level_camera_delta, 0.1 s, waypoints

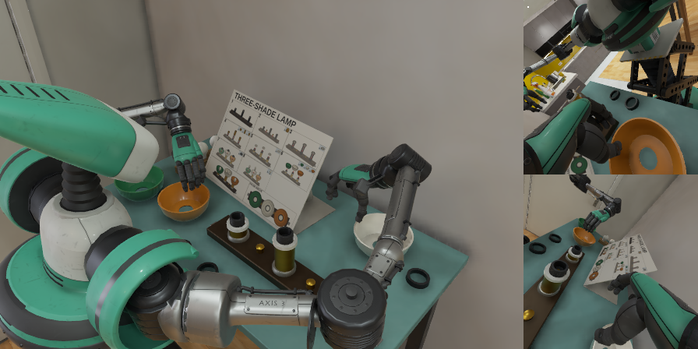R 185 629 777, -8 99 12, -57 -14 81, 72, tips 15 3 124, 24 90 126, 6 90 125, -10 40 66, -21 39 59. L -222 703 975, 7 99 -13, -30 14 94, 31, tips 15 -24 125, 21 -69 125, 4 -70 125, -12 -70 122, -28 -71 109. Base. Camera 823, -1 57 82, 100 1 0

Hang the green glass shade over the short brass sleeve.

R500500500500500500501i500500500m500500500r500500499l499500500 L376507595488471496496t500498500i500502500m500503500r500501500l500500500 B500500500
